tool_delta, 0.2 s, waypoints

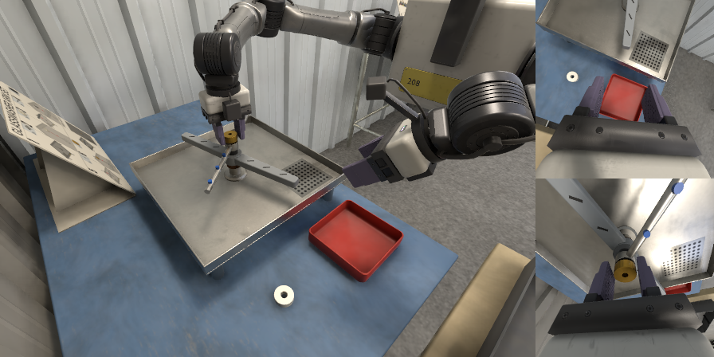R -97 315 533, 0 100 0, 89 0 46, 37. L 151 275 357, -57 71 41, 58 0 81, 60. Camera 506, -2 64 76, 100 3 0

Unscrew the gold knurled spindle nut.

R500500499500500558500 L500500500
